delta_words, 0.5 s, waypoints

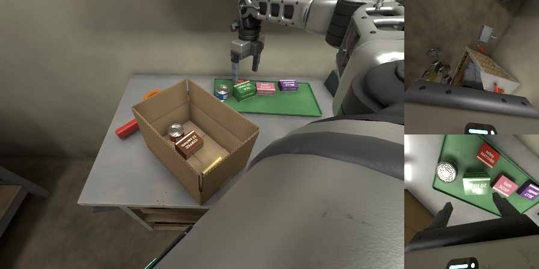R 158 395 578, 9 99 -12, 78 0 62, 93. L -494 247 -59, -6 97 25, -22 -26 94, 0. Base. Head -43 53. Camera 1339, 0 80 60, 100 0 0

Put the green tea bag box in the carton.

R right 12 down 28 away 15 cw 11 L open 1 B500500500 E500500
